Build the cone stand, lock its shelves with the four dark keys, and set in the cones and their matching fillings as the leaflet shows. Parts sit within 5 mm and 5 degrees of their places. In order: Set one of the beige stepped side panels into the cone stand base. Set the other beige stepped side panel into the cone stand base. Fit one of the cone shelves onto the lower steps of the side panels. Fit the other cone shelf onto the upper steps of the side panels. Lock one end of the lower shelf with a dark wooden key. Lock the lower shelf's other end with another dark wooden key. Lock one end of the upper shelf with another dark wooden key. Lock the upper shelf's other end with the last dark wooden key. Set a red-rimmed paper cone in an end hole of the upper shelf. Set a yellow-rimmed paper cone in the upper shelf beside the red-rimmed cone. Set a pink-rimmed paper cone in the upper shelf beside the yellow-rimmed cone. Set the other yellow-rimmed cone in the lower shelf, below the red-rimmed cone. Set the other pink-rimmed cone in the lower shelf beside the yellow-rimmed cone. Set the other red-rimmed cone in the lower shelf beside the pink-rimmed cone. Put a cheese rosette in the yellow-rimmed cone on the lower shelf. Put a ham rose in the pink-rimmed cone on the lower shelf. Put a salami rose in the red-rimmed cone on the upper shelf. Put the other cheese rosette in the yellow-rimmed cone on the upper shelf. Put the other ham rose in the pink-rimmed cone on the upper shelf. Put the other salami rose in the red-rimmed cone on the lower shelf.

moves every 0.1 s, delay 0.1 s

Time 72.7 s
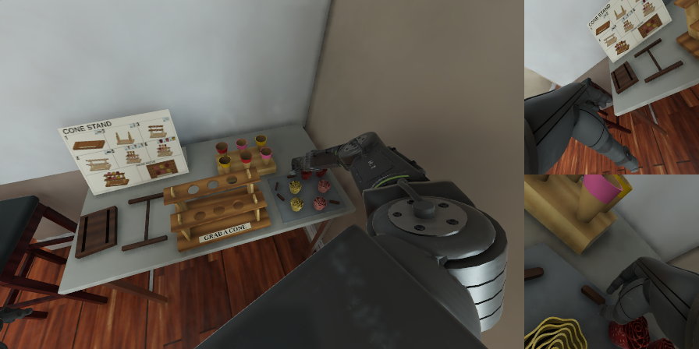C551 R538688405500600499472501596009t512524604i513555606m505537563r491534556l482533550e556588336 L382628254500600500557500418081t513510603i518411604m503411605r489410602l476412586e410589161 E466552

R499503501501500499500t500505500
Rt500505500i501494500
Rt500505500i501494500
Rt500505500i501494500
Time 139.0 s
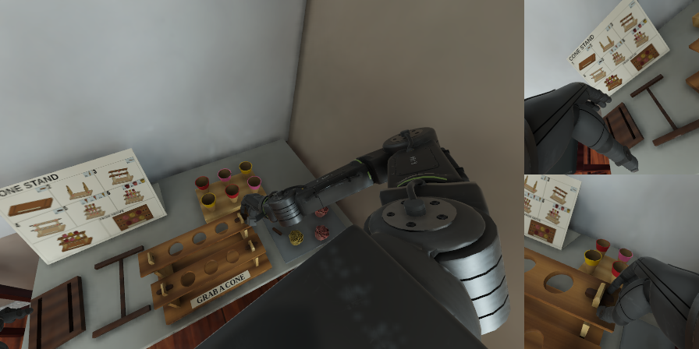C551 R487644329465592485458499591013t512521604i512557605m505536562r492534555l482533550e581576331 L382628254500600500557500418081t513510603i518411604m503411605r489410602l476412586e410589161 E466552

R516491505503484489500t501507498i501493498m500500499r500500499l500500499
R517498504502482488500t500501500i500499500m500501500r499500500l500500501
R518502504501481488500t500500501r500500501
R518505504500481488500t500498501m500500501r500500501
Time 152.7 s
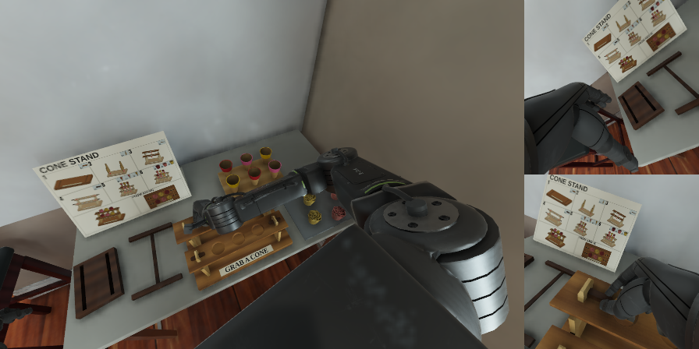C551 R449644323461591483459499591000t513530604i513548605m506537555r492535548l482535544e546595333 L382628254500600500557500418081t513510603i518411604m503411605r489410602l476412586e410589161 E466552

R487500492t501508497i501491497m500500499l500501500
R494500496t501509497i502490496r500501499l500501499
R502500500t501506499i501494498
R506500502t500502500i500498500r499500500l500499500
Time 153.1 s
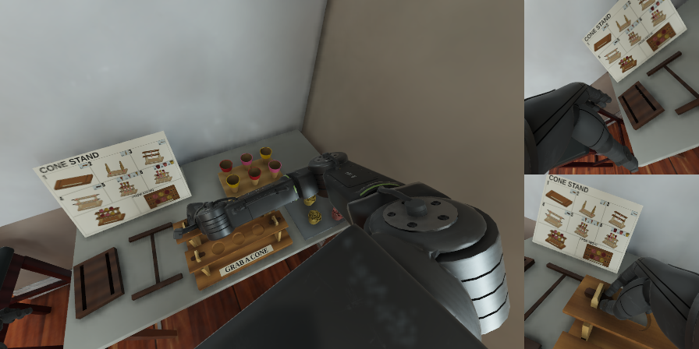C551 R445644321461591485461499592000t513530604i514548605m506538554r492536548l482535543e543597333 L382628254500600500557500418081t513510603i518411604m503411605r489410602l476412586e410589161 E466552

Rt500499500i500501500m500500501r500499501
Ri500501500
Rt500498500i500502500
Rt500497500i500502500
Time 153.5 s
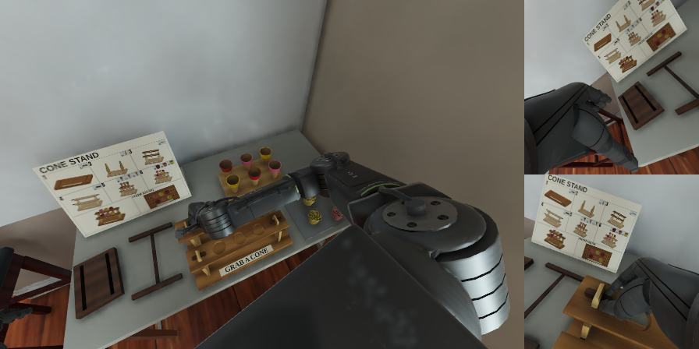C551 R446644321461591485461499592002t513529604i513550606m506538555r492535549l481534544e543596332 L382628254500600500557500418081t513510603i518411604m503411605r489410602l476412586e410589161 E466552

Rt499493500i499506500m500500501r500500501l500500501
Rt499492500m500500502l501499502
Rt499492500m500498504r500500502l501499504
Rt500493500r500498503
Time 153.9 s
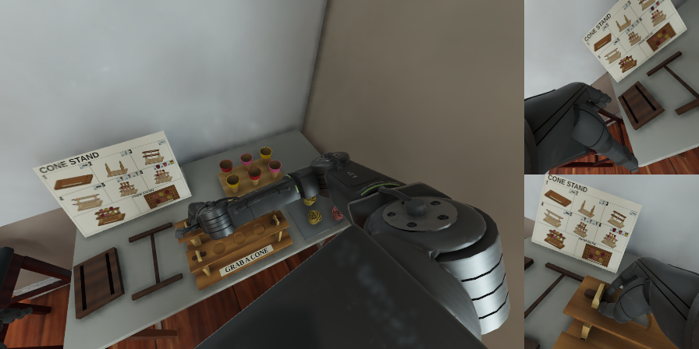C551 R446644321461591485461499592011t513523604i513556606m506537557r492535550l482533546e543596333 L382628254500600500557500418081t513510603i518411604m503411605r489410602l476412586e410589161 E466552

Rt499495500m499499503r500498503
Rr500498503l500500501
Rm500500502r500500502l500500501
Rt500500501m500501503r500501503l500500502
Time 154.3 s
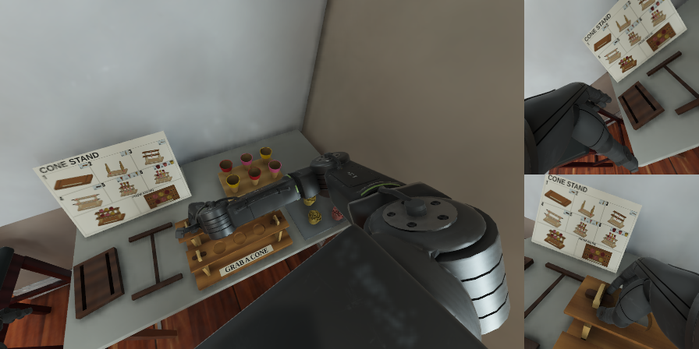C551 R446644321461591485461499592014t513519604i513556606m505536560r492533554l482533548e543596333 L382628254500600500557500418081t513510603i518411604m503411605r489410602l476412586e410589161 E466552

Rt500502500i500497499m500501502
Rt500507499i501492498m500501499r500501499l500500499
R501499501t500503500i500501500m500500501r499500500l500500501
R503492509501499499500i500503501m500500501l500500501
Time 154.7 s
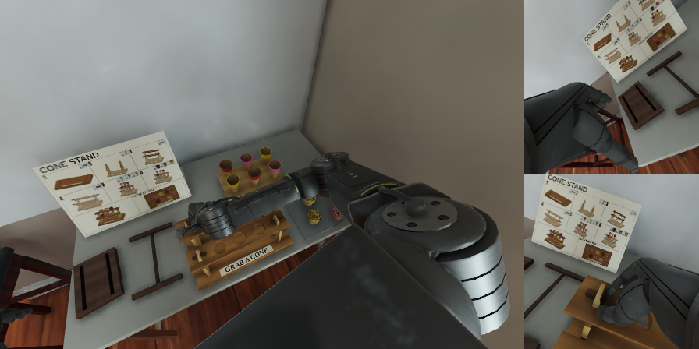C551 R446644321461591485461499592008t513523604i513552604m505537561r492534554l482533549e543596333 L382628254500600500557500418081t513510603i518411604m503411605r489410602l476412586e410589161 E466552

R506483519502497496500t500497501i500507501r500500501
R509483536504493492500t500491500i500510500e506471518
R511489550506490488500t500486500i500514500
R511498561507487485500t500483500i500517500
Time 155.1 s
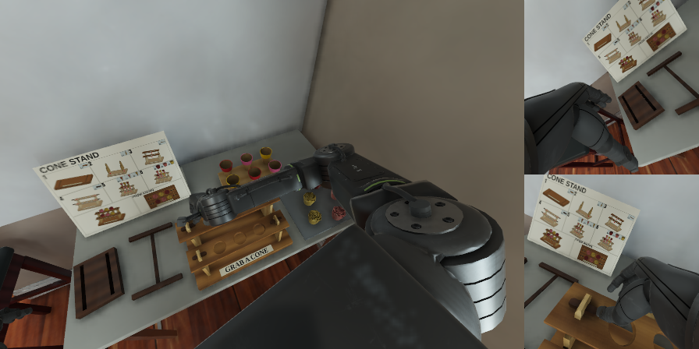C551 R448640332470594486455499589022t513516604i513564606m505537562r492534555l482533550e545589337 L382628254500600500557500418081t513510603i518411604m503411605r489410602l476412586e410589161 E466552

R511504565508487484500t500484500i500515500
R512508566509486484500t500490500
R512510565510486485500
R512511564511486485500e489482508
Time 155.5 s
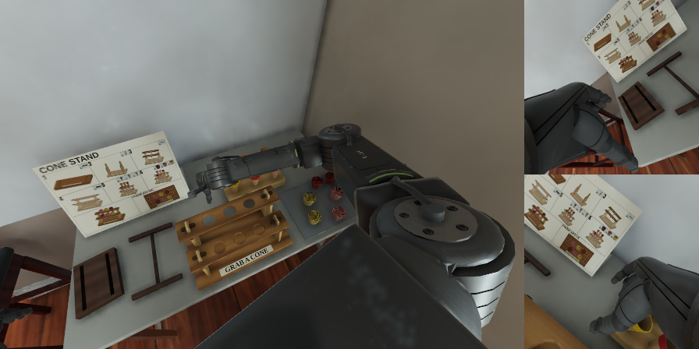C551 R453643357492600494439500579045t513500605i513578606m505537562r492534555l482533550e545580341 L382628254500600500557500418081t513510603i518411604m503411605r489410602l476412586e410589160 E466552

R512512564512486486500e485483507
R511513564513486486500
R511514564514486487500
R511516560514487488500
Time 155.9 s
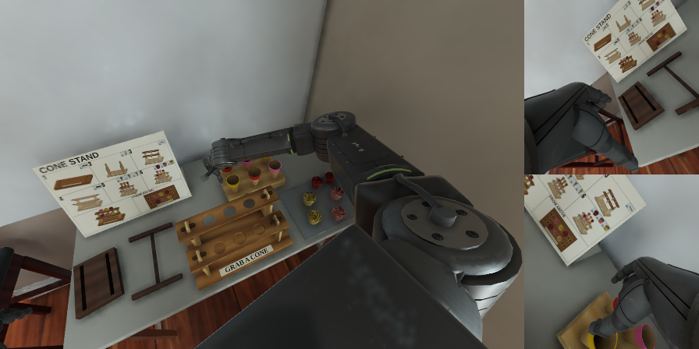C551 R457648380509599509427500568045t513500605i513579606m505537562r492534555l482533550e539575343 L382628254500600500557500418081t513510603i518411604m503411605r489410602l476412586e410589160 E466552

R511517556513488489500
R510518547511489491500
R508518538510491493500
R506513523
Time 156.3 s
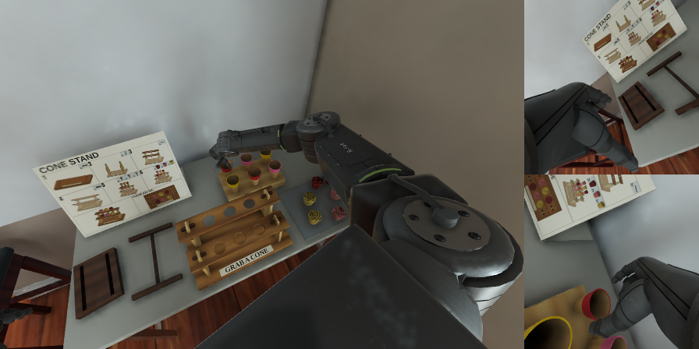C551 R460654395516596521419501559045t513500605i513579606m505537562r492534555l482533550e532577342 L382628254500600500557500418081t513510603i518411604m503411605r489410602l476412586e410589160 E466552

R504507511504498498500
hold
hold
hold
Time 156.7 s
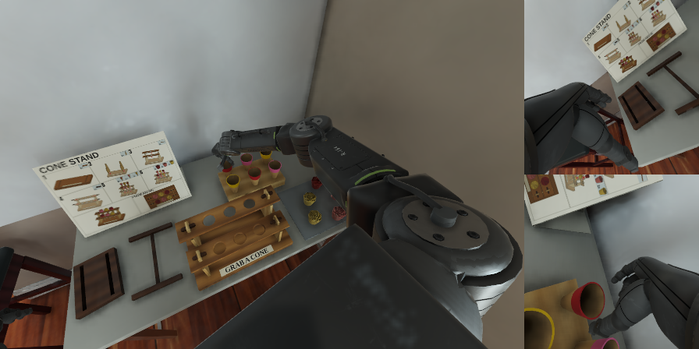C551 R461655399518595525418500558045t513500605i513579606m505537562r492534555l482533550e530578341 L382628254500600500557500418081t513510603i518411604m503411605r489410602l476412586e410589160 E466552

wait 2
R501500498
hold
R501500498
hold
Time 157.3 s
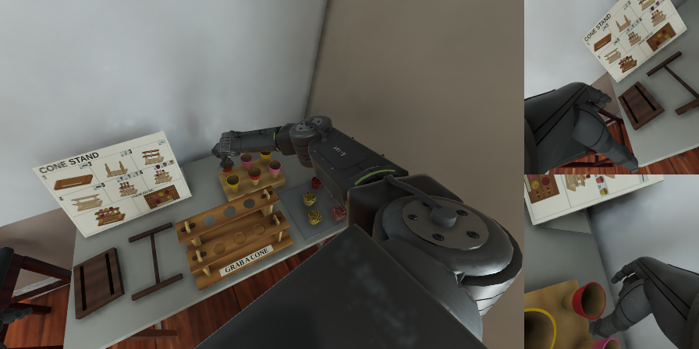C551 R461656398518595525418500558045t513500605i513579606m505537562r492534555l482533550e530578341 L382628254500600500557500418081t513510603i518411604m503411605r489410602l476412586e410589160 E466552

hold
R501510499500500499500
R501520498t500502500i500498500
R501524498t500504500i500496500
R501520499t500504500i500496500
